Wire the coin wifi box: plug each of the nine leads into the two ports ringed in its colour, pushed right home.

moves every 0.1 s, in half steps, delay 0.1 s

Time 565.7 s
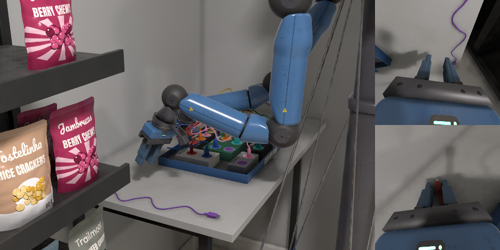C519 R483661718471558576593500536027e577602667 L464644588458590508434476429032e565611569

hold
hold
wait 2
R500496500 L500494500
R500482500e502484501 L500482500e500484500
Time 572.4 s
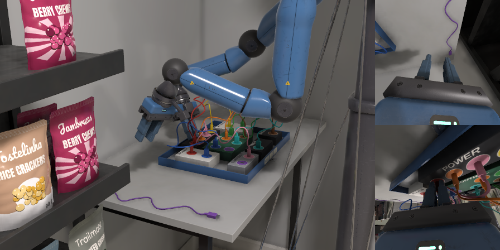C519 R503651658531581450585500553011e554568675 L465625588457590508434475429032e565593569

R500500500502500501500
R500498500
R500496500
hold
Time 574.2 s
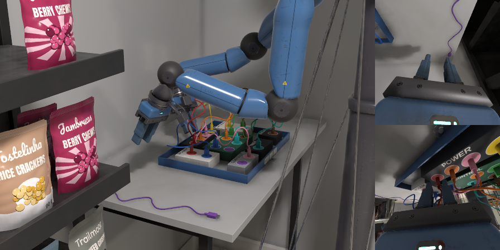C519 R500643663530582451586500552025e556570676 L462627588459590513446488417035e563593569

R440416562509536491500 L476516504535458488500
R436414561511546490500 L475516501535458486500
R438414557514552489507 L476516500535458488500
R442416552515554487500 L475516501535458488500
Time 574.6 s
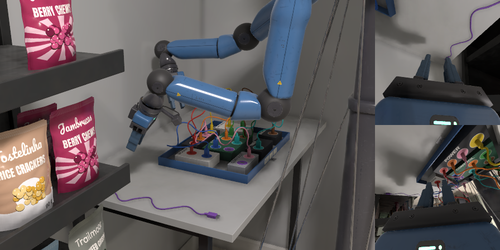C519 R487625676522584449596492528025e550562683 L456631589462589524476516404035e557592569

R454430551515554487500 L477514502535458488500
R490466568513554486500 L478514501535456488500
R525504592513552486500 L476514500535458486500
R551524603514552484500 L477514502535458486500
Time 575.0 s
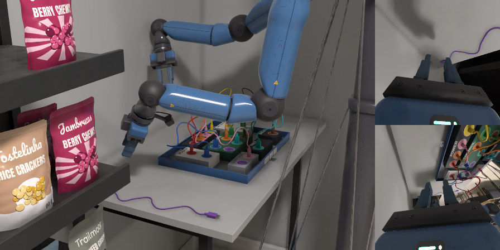C519 R478610689509588453597482485032e548557689 L451634589461585535511542410035e553592569

R562530604514552484500 L477514502535458488500
R568532600516552485500 L476512500535458488500
R570532595516552485500 L476512500535458486500
R575530590516554485500 L476514500535458486500
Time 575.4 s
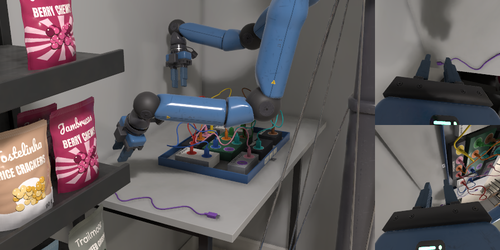C519 R491617713502592460580475446032e559566696 L445638589457578544543561433035e550591568

R578526588518554486500 L477514498535458486500
R583522586518554486500 L477512498535460486500
R585520582517554488500 L476512500535460486500
R589520575516554490500 L476512500535458486500
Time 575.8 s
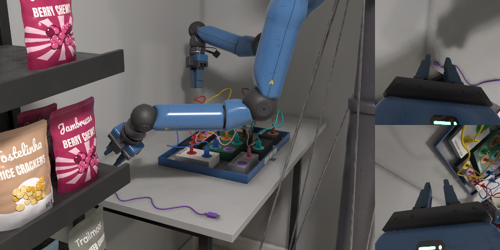C519 R509622733497596473547477415032e572574699 L440641589450571550566568470035e548591567

R594522568516556490500 L477514498535458486500
R597522561516556490500 L475512497535460486500
R598520555516554490500 L475512497536460484500
R598518550516552490500 L476512495536460484500
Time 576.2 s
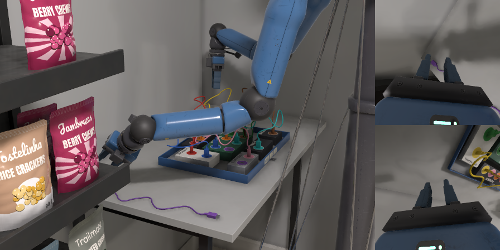C519 R529627748496599486505486401032e585580698 L434644589441563552577562512035e546591567

R592516543515550492500 L476514495535460486500
R575514533512540493500 L475514497535458486500
R553510523509528495500 L476512495536460484500
R527504513505514498500 L474512494538460485500
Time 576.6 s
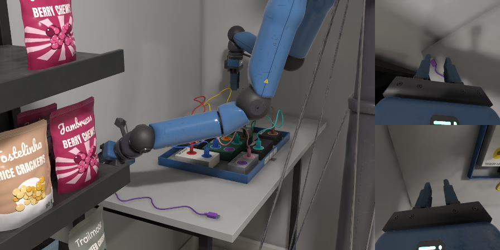C519 R548631757498600497471496404032e595585694 L429647588434557549575547547035e544590567

L474514494538460485500
L477514493535462486500
L477510492533466487500
L482508491527472490500
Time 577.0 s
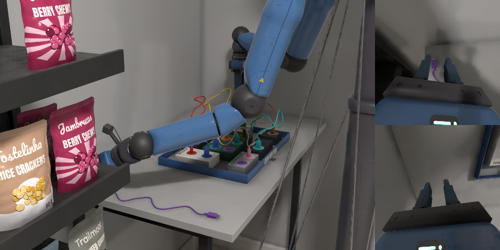C519 R553631760500600500462500407032e596586693 L423650587425551542557516581035e540589567

L487506494519480493500
L495502497509490495500
hold
hold
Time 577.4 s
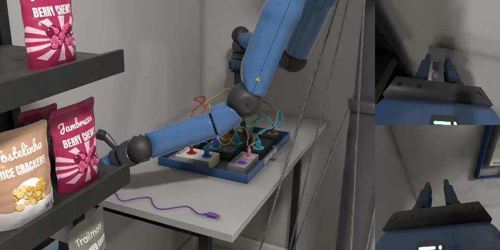C519 R553631759500600500462500407032e596586694 L419651586422550538543500590035e538588567

L500500500
L500502500
L497512501500498500500
L495522502
